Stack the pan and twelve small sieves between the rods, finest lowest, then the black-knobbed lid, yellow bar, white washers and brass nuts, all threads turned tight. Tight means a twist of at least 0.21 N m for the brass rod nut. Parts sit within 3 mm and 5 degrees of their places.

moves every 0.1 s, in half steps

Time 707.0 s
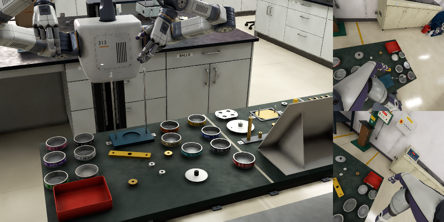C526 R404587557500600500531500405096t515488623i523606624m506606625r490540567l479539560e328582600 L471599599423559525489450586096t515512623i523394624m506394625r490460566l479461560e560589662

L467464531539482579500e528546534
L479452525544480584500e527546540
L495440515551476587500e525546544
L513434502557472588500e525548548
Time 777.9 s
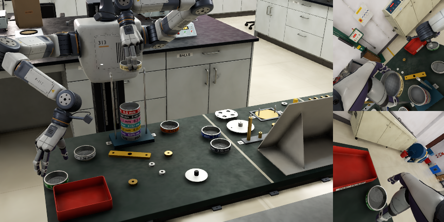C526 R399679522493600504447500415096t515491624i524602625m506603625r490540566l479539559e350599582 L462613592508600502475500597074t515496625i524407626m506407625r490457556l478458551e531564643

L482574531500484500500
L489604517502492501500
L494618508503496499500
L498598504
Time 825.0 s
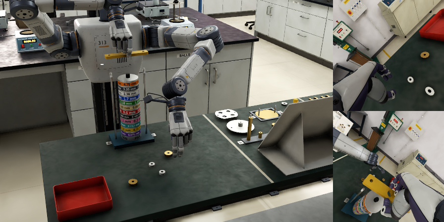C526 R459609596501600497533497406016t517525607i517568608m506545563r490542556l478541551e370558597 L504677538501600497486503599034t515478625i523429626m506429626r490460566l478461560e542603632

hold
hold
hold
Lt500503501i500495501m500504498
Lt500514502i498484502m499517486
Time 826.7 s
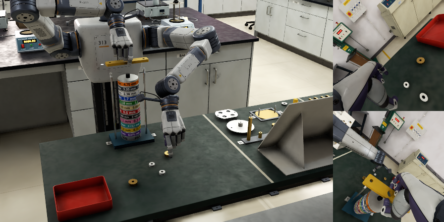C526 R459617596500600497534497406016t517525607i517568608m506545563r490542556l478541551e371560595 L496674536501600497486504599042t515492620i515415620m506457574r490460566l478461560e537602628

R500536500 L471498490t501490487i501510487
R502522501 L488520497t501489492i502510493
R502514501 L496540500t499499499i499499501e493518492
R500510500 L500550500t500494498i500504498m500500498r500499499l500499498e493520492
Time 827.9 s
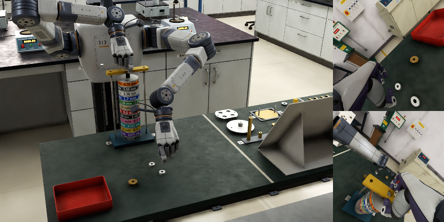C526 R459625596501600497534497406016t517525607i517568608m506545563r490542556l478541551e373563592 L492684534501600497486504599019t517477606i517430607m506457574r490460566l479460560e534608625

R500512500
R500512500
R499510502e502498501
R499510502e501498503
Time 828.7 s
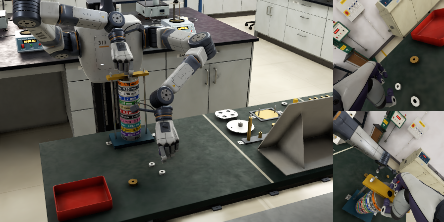C526 R459630596501600498534497406016t517525607i517568608m506545563r490542556l478541551e374564592 L492684534501600497486504599019t517477606i517429607m506457574r490460566l479461560e534608625

R500504500
hold
hold
R500500500t499506498i501493498r500501500 L498516499
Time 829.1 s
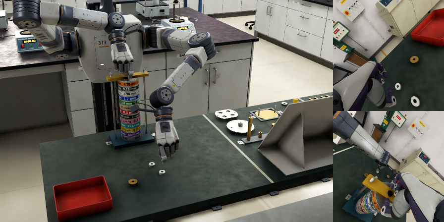C526 R459630596501600497534497406016t517525607i517568608m506545563r490542556l478541551e374564591 L492684534501600497486504599019t517477606i517429607m506457574r490460566l479461560e534608625

Rt500502499i501498499 L498532499
Rt500499500i500501500r500499500 L498552499
Rt500496500i500503500r500499500 L499558497e490532493
Rt499494501i499505499 L500554500e488526492
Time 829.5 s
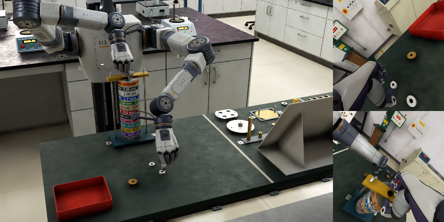C526 R459630596501600497534497406019t517523607i517569608m506545563r490542556l478541551e374564591 L492694534501600497486503599019t517477606i517429607m506457574r490460566l479461560e532613623

Rt498492500i499508499m500499505r500499504l500500503 L500540500
Rt498496500i499505500m500499506l500499503 L500526500
Rt500497499m500500506r500499507l501498506 L500516500
Rt500500499m500500506l500499503 L500508500
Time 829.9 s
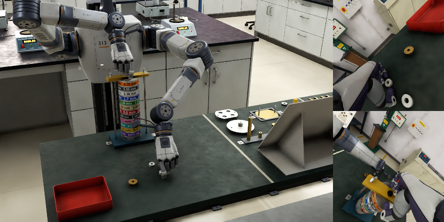C526 R459630596501600497534497406028t515517607i516576608m506544568r490541561l478540554e374565592 L492700534501600497486503599019t517477606i517429607m506457574r490460566l479461560e531617623

Rt501501500m500500505r500500504 L500504500
Rr500500502l500500502
Rm500500502r500500502
hold
Rl500500502 L500502500
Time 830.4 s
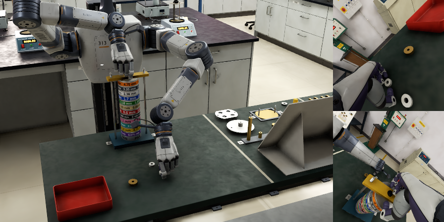C526 R459630597501600497534497406027t516518607i516576608m506544574r490540566l478540558e374565591 L492700534501600497486503599019t516477606i517429607m506457574r490460566l479461560e531617622

L500500500t501496500i501505500
Rl501500501
Lt501496500i501505500
Li500505500
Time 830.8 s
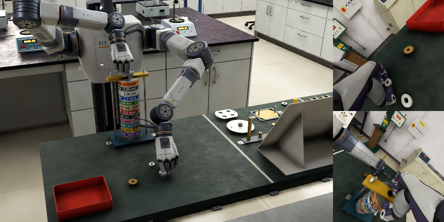C526 R459630596501600497534497406027t516518607i516576608m506544574r490540566l479540559e374565591 L492700534501600497486503599012t517473606i518435608m506457574r490460566l479461560e531617623

Lt500498500i500505500
Lt500498500i500505500
Lt500497500i500505500
Lt501500500i500501499
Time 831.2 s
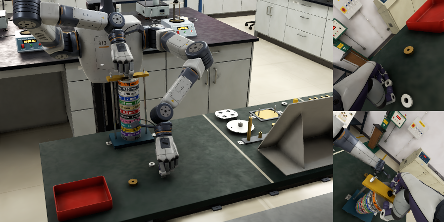C526 R459630596501600497534497406027t516518607i516576608m506544574r490540566l479540559e374565591 L492700534501600496486504599008t517471606i518439608m506457574r490460566l479461560e531617623

Lt500498499i500502498m500500498r500500498l500500498
Lt500496498i501504497m500500497r500500497
Li501504498m500500497r500500497l501500497
Lt500496499i501505499m500500497r500500497
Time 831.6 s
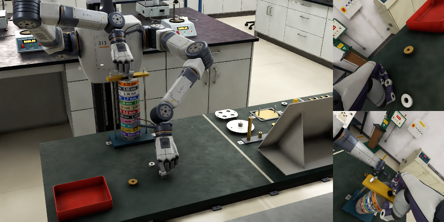C526 R459630596501600497534497406027t516518607i516576608m506544574r490540566l479540559e374565591 L492700534501600497486504599007t518470606i518438608m506457571r490460563l479460557e531617623

Lm500500497r500500497l501499498
Li501506498m500500497r500500497l500500498
Lm500500497r500500497l500500498
hold
Lt500498499i500505498m500500497r500499498l500499498
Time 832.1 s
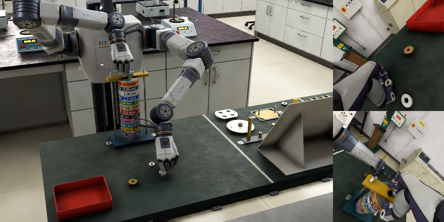C526 R459630596501600497534497406027t516518607i516576608m506544574r490540566l479540559e374565591 L492700534501600497486504599007t518469607i518438608m506457567r490460559l479460554e531617623

Lt500499499i500504498m500499498
hold
R500498500 Lm500499501r499499500
R501482498 Ll500500501
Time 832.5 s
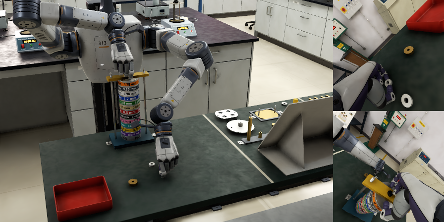C526 R459630596501600497534497406027t516518607i516576608m506544574r490540566l479540559e374565592 L492700534501600497486504599008t518470606i518438608m506456565r490459558l479459553e531617623

R501466489500498500500t501505500i501495500 Lm500500502r500499501
R499462462500496500500t500502499i500498499m500500499r500500499 Lt500500499
R496468431500492500500t500504500i500496500m500500501r500499500e461514492 L500496500r500500501
R492480398500490500500t499500499i500499499m500500499r500500499e454528484 L499476497i501503499
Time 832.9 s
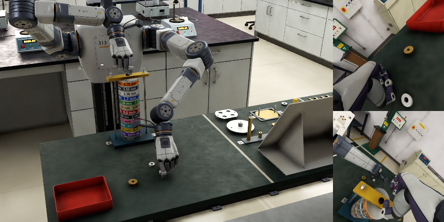C526 R459623589500600497537497407022t517521606i517573607m506544574r490540566l479540559e369565591 L492700534501600497486503599008t518470606i518439608m506456567r490458559l478459554e531617623

R488490378500486500500t500502500i500498500m500500501r500500501e452540481 L500450500r500500501
R477510373500478500500t500499500m500500499r500501500e443552481 L497418510m500500501l501501501
R462526377499472497500t501501500m500500501r500500501 L496390522500498500500
R446544387499468497500t500501500i500498500m500500499r500500499l500500499 L493374537500496500500
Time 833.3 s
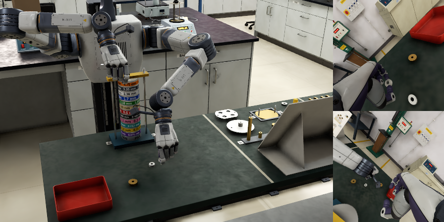C526 R454624563501600498550498414020t517522606i517571607m506544574r490540566l479540559e357576587 L492684536501600496485504599008t518470606i518439608m506456568r490458560l479460555e535607625

R436558399498464499500t500500501i500500501m500500501r499500500l500499500 L491374551500494500500e529418536
R429570412498460499500t500501500 L487376563502494501500e526416542
R427574422498458499500i500501500r500500501 L486380569503494499500e523422545
R423580429498458499500 L485384575503494499500e522432546
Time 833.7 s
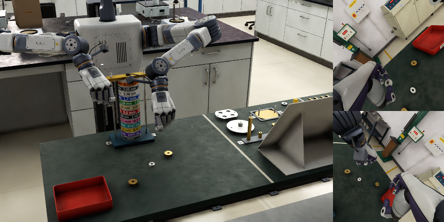C526 R440638544502600499572498431019t517523606i517571608m506544575r490540566l479539559e342592587 L489658548501600496481504598008t518470606i518439608m506456568r490458560l479460555e541591634

R423586434498460499500 L483386581502494501500e518432549
R430592439498462499500 L480394586502492501500e513434551
R438600445498466499500 L478398591502492501500e508436551
R450604456498472499500 L475406597503492499500e506442552
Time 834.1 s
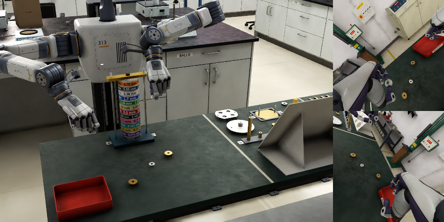C526 R425657531503600499588497453019t517524606i517571608m506544575r490540566l479539559e335605588 L485635566501600496476504597008t518470606i518439608m506456568r490458560l479460555e544577645

R463604466498478499500 L475408601503492499500e503444553
R478584481 L471416608503492499500e500446554
R490558493499496502500 L471426608502492501500e497448552
R498530499499498502500 L472442602502494501500e495456547
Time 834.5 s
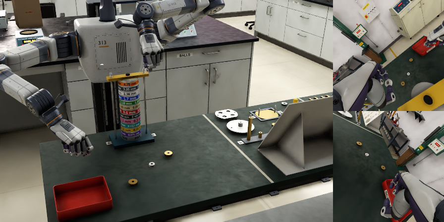C526 R420675526503600499593497462019t517524606i517571608m506544575r490540566l479539559e335614587 L479618588501600496470505595008t518470606i518439608m506456568r490458560l479460555e544565656

R500510500 L478462587502494501500
L484490561
L490512533
L496514513503498499500
